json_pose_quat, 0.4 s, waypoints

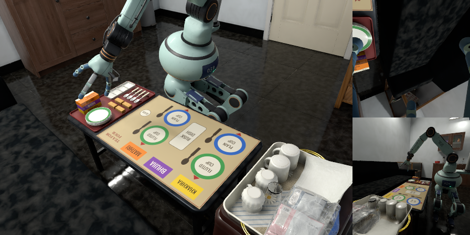R -95 -644 714, -41 -52 -75, -24 -73 64, 142, tips 0 -82 147, 71 41 147, -71 41 147. Base. Camera 798 -1058 1240, -56 56 -62, 75 66 -8
{"arm": {"position": [-0.095, -0.644, 0.714], "rotation": [0.314, 0.917, -0.185, -0.160], "gripper": 0.142, "thumb": [0.000, -0.082, 0.147], "index": [0.071, 0.041, 0.147], "middle": [-0.071, 0.041, 0.147]}, "base": [0.000, 0.000, 0.000]}

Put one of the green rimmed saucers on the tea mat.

{"arm": {"position": [-0.216, -0.608, 0.694], "rotation": [0.240, 0.746, -0.607, -0.132]}}
